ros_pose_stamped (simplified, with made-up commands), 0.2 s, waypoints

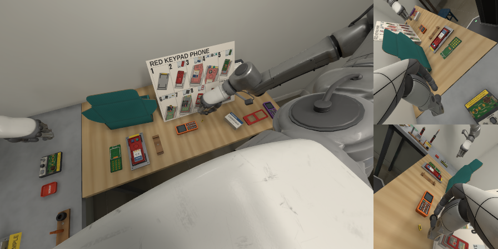R 400 -300 891, 13 5 -99, 22 97 8, 4, tips 17 36 123, 19 65 124, 7 47 74, -11 45 66. L 562 338 958, 29 19 -94, 16 96 24, 2, tips 17 -37 122, 19 -64 124, 7 -47 81, -11 -43 71. Base. Head -29 60. Camera 112 -33 1442, 43 -24 -87, -48 -87 0
right_pose: {position: {x: 0.3998, y: -0.2999, z: 0.8911}, orientation: {x: 0.115, y: 0.991, z: 0.035, w: 0.063}}
right_gripper: {position: 0.0036}
right_thumb: {thumb_x: 0.0173, thumb_y: 0.0363, thumb_z: 0.1225}
right_index: {index_x: 0.0188, index_y: 0.0650, index_z: 0.1239}
right_middle: {middle_x: 0.0073, middle_y: 0.0471, middle_z: 0.0741}
right_ring: {ring_x: -0.0105, ring_y: 0.0446, ring_z: 0.0658}
left_pose: {position: {x: 0.5623, y: 0.3376, z: 0.9577}, orientation: {x: 0.094, y: 0.980, z: 0.108, w: 0.135}}
left_gripper: {position: 0.0022}
left_thumb: {thumb_x: 0.0175, thumb_y: -0.0372, thumb_z: 0.1223}
left_index: {index_x: 0.0188, index_y: -0.0642, index_z: 0.1241}
left_middle: {middle_x: 0.0072, middle_y: -0.0472, middle_z: 0.0805}
left_ring: {ring_x: -0.0106, ring_y: -0.0433, ring_z: 0.0711}
base: {forward: 0.0000, left: 0.0000, turn_left: 0.000}
head: {pan: -0.506, tilt: 1.049}

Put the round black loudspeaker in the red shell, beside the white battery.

right_pose: {position: {x: 0.4018, y: -0.2429, z: 0.8885}, orientation: {x: 0.118, y: 0.990, z: 0.040, w: 0.062}}
right_gripper: {position: 0.0000}
right_thumb: {thumb_x: 0.0177, thumb_y: 0.0402, thumb_z: 0.1208}
right_index: {index_x: 0.0194, index_y: 0.0609, index_z: 0.1223}
right_middle: {middle_x: 0.0072, middle_y: 0.0471, middle_z: 0.0748}
right_ring: {ring_x: -0.0105, ring_y: 0.0441, ring_z: 0.0664}
left_pose: {position: {x: 0.5623, y: 0.3375, z: 0.9576}, orientation: {x: 0.094, y: 0.980, z: 0.108, w: 0.135}}
left_gripper: {position: 0.0024}
left_thumb: {thumb_x: 0.0179, thumb_y: -0.0380, thumb_z: 0.1223}
left_index: {index_x: 0.0188, index_y: -0.0640, index_z: 0.1240}
left_middle: {middle_x: 0.0071, middle_y: -0.0473, middle_z: 0.0807}
left_ring: {ring_x: -0.0106, ring_y: -0.0433, ring_z: 0.0707}
